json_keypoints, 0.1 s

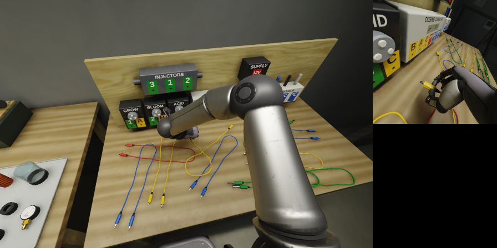R 541 -114 64, 43 4 -90, -6 -100 -7, 2, tips 14 28 91, 16 47 92, 5 39 52, -9 37 46. Base. Head -12 48. Camera 128 -17 601, 66 -14 -74, -21 -98 0
{"arm": {"points": [488.9, -118.7, 171.7, 541.7, -103.3, 64.4, 540.3, -125.3, 62.9], "thumb": [13.7, 27.9, 90.8], "index": [16.5, 46.6, 92.4], "middle": [5.3, 38.6, 51.8], "ring": [-8.6, 36.9, 46.1]}, "base": [0.0, 0.0, 0.000], "head": [-0.209, 0.836]}

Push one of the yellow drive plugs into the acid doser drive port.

{"arm": {"points": [509.7, -119.3, 169.7, 560.7, -104.9, 61.6, 559.7, -124.8, 60.3], "thumb": [15.0, 39.3, 85.5], "index": [17.4, 34.6, 85.2], "middle": [5.3, 38.2, 52.1], "ring": [-8.6, 36.9, 46.0]}, "base": [-0.1, 0.0, 0.000]}
